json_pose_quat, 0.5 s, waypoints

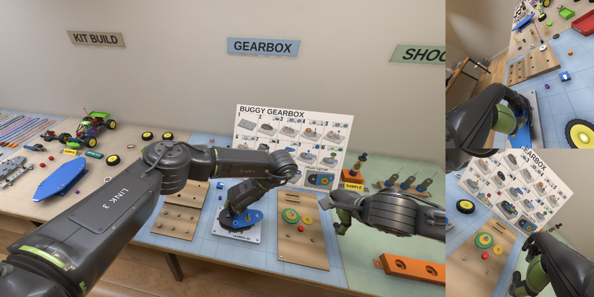R 458 -233 112, -1 -1 -100, 100 -1 -1, 28, tips 16 17 107, 16 77 107, 6 43 74, -10 40 66, -21 39 59. L 468 37 64, 1 -2 -100, 36 -93 2, 9, tips 15 -36 123, 24 -59 125, 6 -60 124, -10 -41 57, -22 -41 51. Base. Camera 106 14 626, 74 16 -65, 21 -98 0
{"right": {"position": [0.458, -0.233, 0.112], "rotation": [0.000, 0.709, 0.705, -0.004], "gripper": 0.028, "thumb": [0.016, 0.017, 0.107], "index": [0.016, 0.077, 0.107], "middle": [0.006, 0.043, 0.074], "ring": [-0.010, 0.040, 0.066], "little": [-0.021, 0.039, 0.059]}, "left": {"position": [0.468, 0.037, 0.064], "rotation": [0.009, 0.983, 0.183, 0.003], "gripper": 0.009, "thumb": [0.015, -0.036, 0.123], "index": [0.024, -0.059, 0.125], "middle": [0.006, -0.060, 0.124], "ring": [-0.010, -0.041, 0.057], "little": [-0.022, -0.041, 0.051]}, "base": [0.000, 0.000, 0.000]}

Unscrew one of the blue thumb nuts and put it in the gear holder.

{"right": {"thumb": [0.015, 0.017, 0.106]}, "left": {"position": [0.469, 0.037, 0.062], "rotation": [0.005, 0.745, 0.667, -0.001], "gripper": 0.000, "thumb": [0.017, -0.050, 0.118], "index": [0.022, -0.052, 0.122], "middle": [0.006, -0.054, 0.123], "ring": [-0.010, -0.043, 0.056], "little": [-0.022, -0.042, 0.051]}}
